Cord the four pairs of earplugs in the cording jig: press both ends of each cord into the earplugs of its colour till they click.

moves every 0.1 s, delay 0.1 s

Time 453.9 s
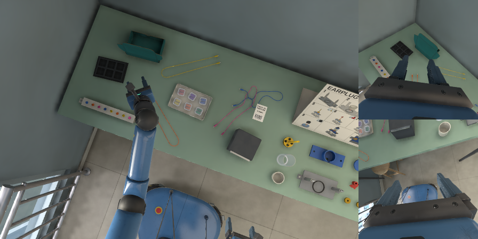C584 R564807176510587548593510463094e542758070 L459783319474565571594500534050e460764201

R500505500e500504499 L500504499e500505500
R500509500e500510499 L500509500e500510501
R500514500e500515499 L500514500e500515501
R500518500e500518499 L500518500e500518501
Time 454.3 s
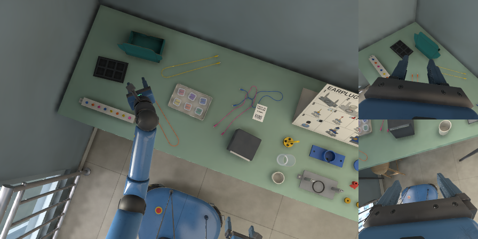C584 R564811176510587548593510463094e542761069 L459787319474565571594500535050e460766201

R500522500e500520499 L500522500e500520500
R500524500e500520499 L500524500e500521500
R500523500e500520499 L500523500e500520500
R500521500e500520499 L500521500e500520500
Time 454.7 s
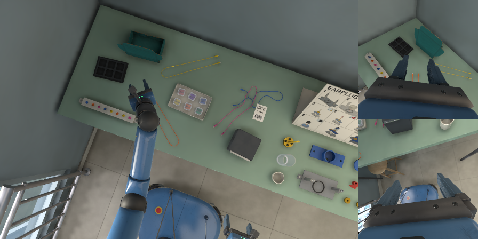C584 R564821176510587548593510463094e542769069 L459797319474565571594500535050e460774201

R500519500e500520499 L500519500e500520501
R500520500e500520499 L499519500e500520501
R500519500e500520499 L500518500e500520501
R500519500e500520499 L500519500e500520500
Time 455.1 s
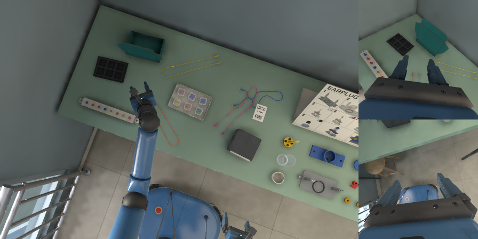C584 R564830176510587548593510463094e542778069 L459806319474565571594500535050e460783201

R500519500e500520499 L500519500e500520500
R500520500e500520499 L500520500e500520500
R500519500e500520499 L500520500e500520500
R500520500e500519499 L500520500e500520500
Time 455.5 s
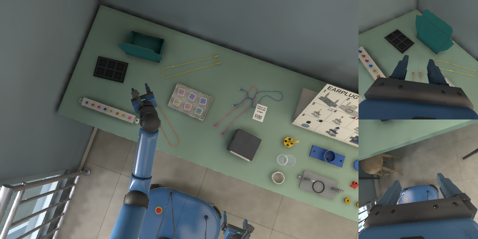C584 R564839176510587548593510463094e542787070 L459815319474565571594500535050e460792201

R500520500e500519499 L500519499e500519500
R500518500e500519499 L500518499e500519500
R500518500e500519499 L500519500e500519501
R500518500e500519499 L500518500e500519501
